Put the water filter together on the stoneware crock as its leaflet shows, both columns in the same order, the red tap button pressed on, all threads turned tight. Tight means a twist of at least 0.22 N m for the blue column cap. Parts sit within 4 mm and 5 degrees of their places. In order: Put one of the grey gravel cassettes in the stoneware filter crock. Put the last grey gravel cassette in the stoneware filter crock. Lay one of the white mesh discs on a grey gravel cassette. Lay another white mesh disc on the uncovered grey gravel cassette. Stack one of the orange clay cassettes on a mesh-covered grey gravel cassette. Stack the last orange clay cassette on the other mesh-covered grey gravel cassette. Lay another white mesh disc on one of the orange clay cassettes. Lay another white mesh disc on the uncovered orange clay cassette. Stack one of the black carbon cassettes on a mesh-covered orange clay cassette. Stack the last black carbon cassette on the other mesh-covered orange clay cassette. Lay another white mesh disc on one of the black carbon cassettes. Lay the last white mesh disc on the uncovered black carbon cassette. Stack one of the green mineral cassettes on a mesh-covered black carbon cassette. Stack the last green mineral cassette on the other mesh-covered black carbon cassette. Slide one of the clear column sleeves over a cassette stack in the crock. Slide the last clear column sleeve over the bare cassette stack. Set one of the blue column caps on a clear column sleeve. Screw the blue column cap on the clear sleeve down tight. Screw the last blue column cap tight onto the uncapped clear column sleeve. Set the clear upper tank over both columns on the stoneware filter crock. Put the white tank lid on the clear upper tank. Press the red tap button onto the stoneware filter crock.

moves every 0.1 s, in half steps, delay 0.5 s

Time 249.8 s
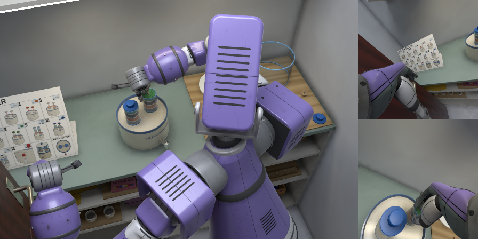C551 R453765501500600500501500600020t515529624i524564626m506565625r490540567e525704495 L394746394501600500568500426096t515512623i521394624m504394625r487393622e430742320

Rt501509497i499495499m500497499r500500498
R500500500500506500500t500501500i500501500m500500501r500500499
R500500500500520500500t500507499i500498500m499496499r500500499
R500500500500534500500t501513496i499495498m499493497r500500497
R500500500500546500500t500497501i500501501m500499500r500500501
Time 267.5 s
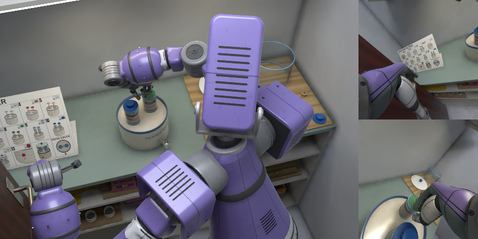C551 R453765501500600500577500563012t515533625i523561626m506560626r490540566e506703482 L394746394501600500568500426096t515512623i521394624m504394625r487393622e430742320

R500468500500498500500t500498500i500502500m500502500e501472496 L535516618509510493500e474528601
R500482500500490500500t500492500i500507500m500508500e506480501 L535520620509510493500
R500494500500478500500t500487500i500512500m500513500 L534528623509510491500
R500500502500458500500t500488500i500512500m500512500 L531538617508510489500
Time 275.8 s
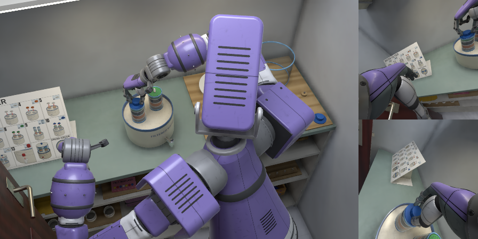C551 R448765495500600500407500536025t515526625i524566626m506567626r490540565e542695500 L409754419500600500560500420096t515513623i521394624m504394625r487393622e423745336

R500496502502544500500t507537483i498481493r500501497e475490491
R501496504500544500500
R503496506500536500500t512536485i497483494r500501498 L500502500
R503496506502522502500
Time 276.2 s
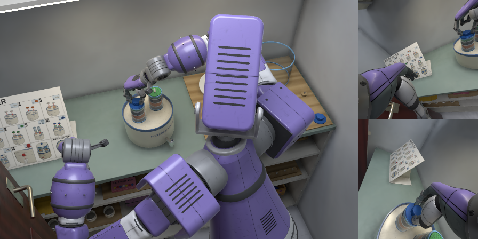C551 R448765494500600500411500545023t513528624i523565625m506567625r490540561e541696500 L409754419500600500560500420096t515513623i521394624m504394625r487393622e423745336

Rt515534486i496486495m499480491r500501498
Rt516533487m499481492
Rt517532487i497486495r500501499
Rt513524492i498489496m500486494
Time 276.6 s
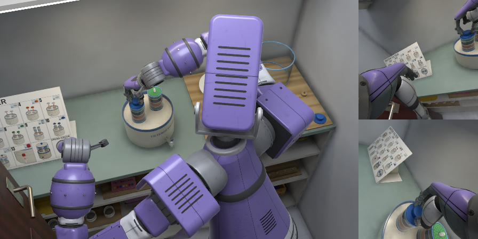C551 R447765494500600499427501569022t507529623i525563625m506568626r490541558e535695498 L408754419500600500560500420096t515513623i521394624m504394625r487393622e423745336

Rt504509498i499496499m500495498
Rt499500500i499500500m500501500r500499501
Rt499499500i500501500m499501500
Rt499499500i500501500m500502500
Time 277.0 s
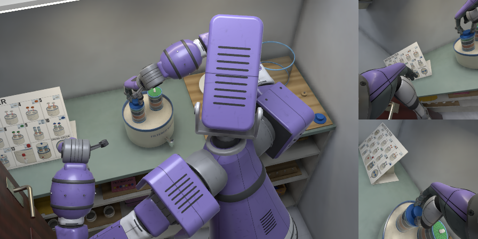C551 R447765494499600500429499571022t508528624i524564625m506568626r490543556e535695498 L408754419500600500560500420096t515513623i521394624m504394625r487393622e423745336

Rt500499500i500502500m500502500
Rt501494500i499505500m500505500r500500501
Rt505494500i499507499r500499505
Rt506496500i499505499m500502499r500499505
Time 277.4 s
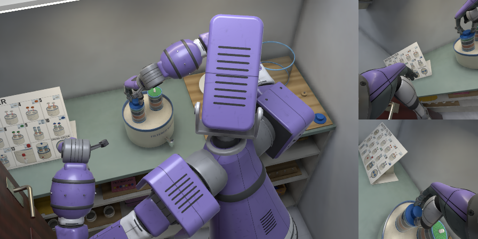C551 R447765494499600500430499571027t507526624i524566626m506569626r490542556e535695498 L408754419500600500560500420096t515513623i521394624m504394625r487393622e423745336

Rt505499500i500502499m500499499r500499506
Rt503501500i500499500r500499505
Rt502501500
Rr500500502
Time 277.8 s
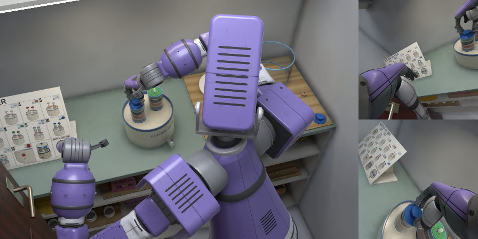C551 R448765495500600501430499572036t509521624i524571626m506573626r490541558e535695498 L409754419500600500560500420096t515513623i521394624m504394625r487393622e423745336

hold
hold
R500484500t501499500i500502500m501502500
R504468501500502498500
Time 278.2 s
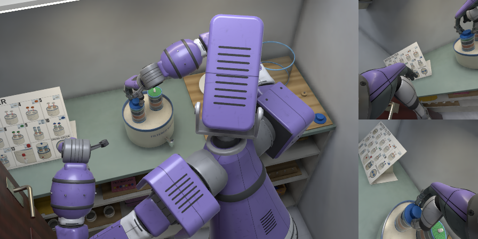C551 R448765495500600501430499572036t514521624i524572625m506572625r490540565e535695498 L409754419500600500560500420096t515513623i521394624m504394625r487393622e423745336

R529460506500512498500
R562468511500526500500
R594490521500538500500e562484511
R615516526500546500500e570498512
R623526527500550500500e574510512
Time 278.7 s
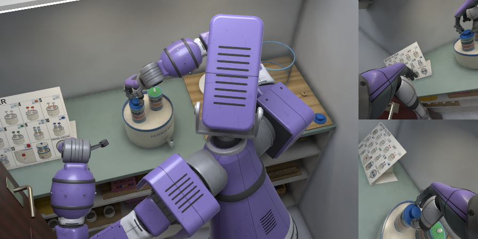C551 R448761495500600501431500572038t515521624i524573625m506574625r490540566e536693498 L408754419500600500560500420096t515513623i521394624m504394625r487393622e423745336

R623528527500552498500e572514508
R623530527500552498500e577518505
R623528527500552498500e579520501 L500498500
R625530527500552498500e582522496
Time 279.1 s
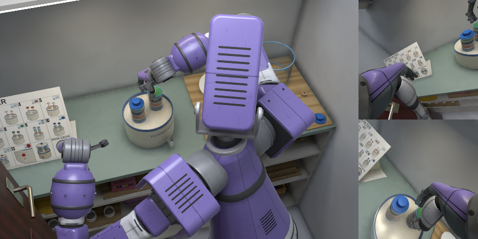C551 R467759499500600501452499588039t515520624i524574625m507574625r490540566e548691500 L409754419500600500560500420096t515513623i521394624m504394625r487393622e424745336

R625530525500552498500e581524490
R624530523500552498500e587524486
R626530520500552498500e584526478
R624528517500550498500
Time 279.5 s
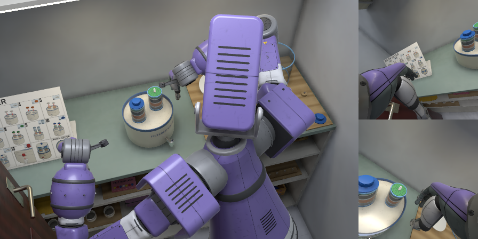C551 R493765505499600500488500599039t515520624i524574625m507574625r490540566e566695501 L408754419500600500560500420096t515513623i521394624m504394625r487393622e423745336

R630528516500552498500
R627532512500552498500
R623530511500552498500
R626528508500552498500
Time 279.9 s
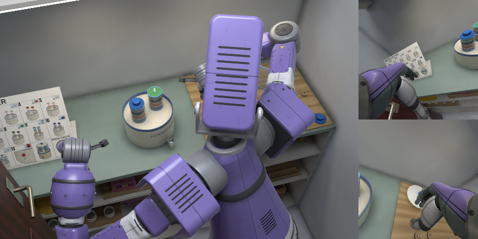C551 R520771510500600500526500596039t515520624i524574625m507574625r490540566e584700498 L409754419500600500560500420096t515513623i521394624m504394625r487393622e423745336

R628528506500552500500
R624526503500550500500
R625528500500550498500
R625528498500550498500
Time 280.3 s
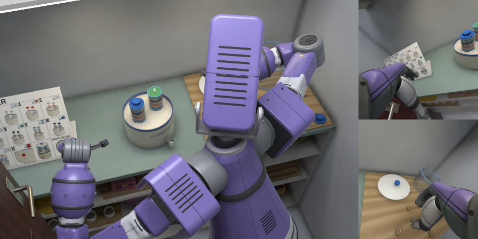C551 R547777513500600500561500579039t515520624i524574625m507574625r490540566e603707488 L409754419500600500560500420096t515513623i521394624m504394625r487393622e423745336

R625528498502552498500
R625526496502552498500
R626528494500550498500
R624528494500550500500
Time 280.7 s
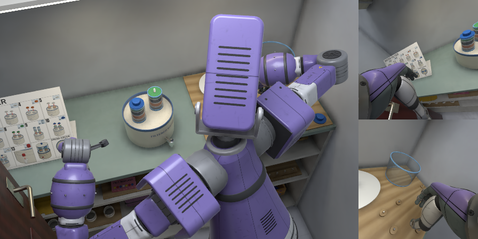C551 R575783513500600499587501550039t515520624i524574625m507574625r490540566e619711474 L409754419500600500560500420096t515513623i521394624m504394625r487393622e423745336

R626528494500552500500
R622532495500552498500
R620540495500552498500
R603550498502548498500
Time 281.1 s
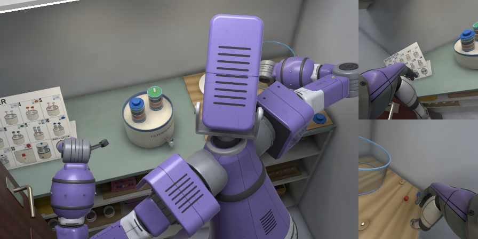C551 R602790513500600499599500514039t515520624i524574625m507574625r490540566e627712462 L409754419500600500560500420096t515513623i521394624m504394625r487393622e423745336

R579552501502542500500e486516528
R553544503500530500500
R527530502500518498500
R512516500
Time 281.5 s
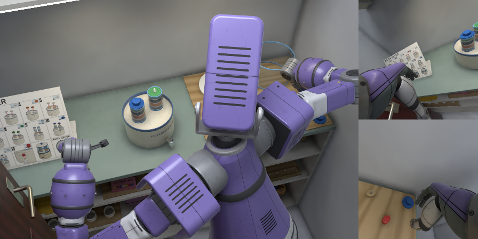C551 R630797511500600499597500474039t515520624i524574625m507574625r490540566e629713457 L409754419500600500560500420096t515513623i521394624m504394625r487393622e423745336

hold
hold
hold
R500510500e495494511
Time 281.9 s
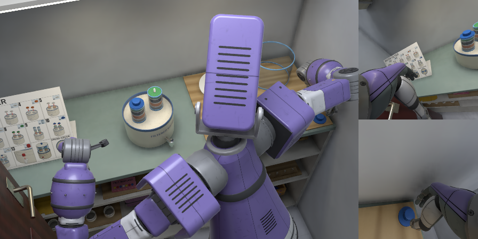C551 R642807511500600499588500452039t515520624i524574625m507574625r490540566e626715464 L409754419500600500560500420096t515513623i521394624m504394625r487393622e423745336

R498520502502500500500e487490522
R498528502e482490531
R500534502e475492536
R502530500e476496532
R500520500t500502500i500498500m500498500e482496527
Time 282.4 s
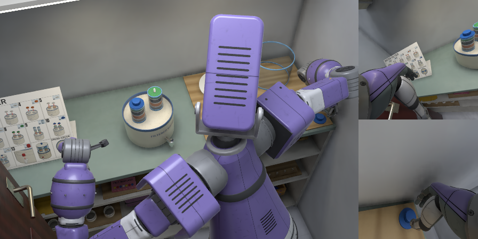C551 R643808511500600499588500452039t515520624i524574625m507574625r490540566e625714465 L409754419500600500560500420096t515513623i521394624m504394625r487393622e423745336

R500512500t500508500i500493500m500492500
Rt500511500i500489500m500489500
R500502500t500511500i500489500m500489500
Rt500501500i500501500m499501500
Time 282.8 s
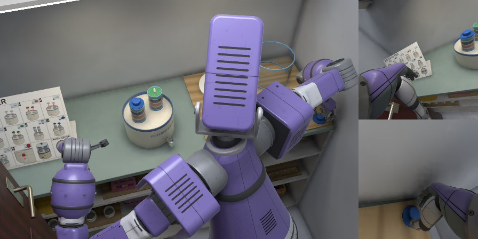C551 R643815512500600500587500452039t515520624i524574625m507574625r490540566e620713472 L409754419500600500560500420096t515513623i521394624m504394625r487393622e423745336

Rt501508498i499500499m499500499r500500498
Rt501514495i499497498m499498497r500500497
Rt501512496i499495498m500495497
Rt501513497i499490498m500492498r500500497
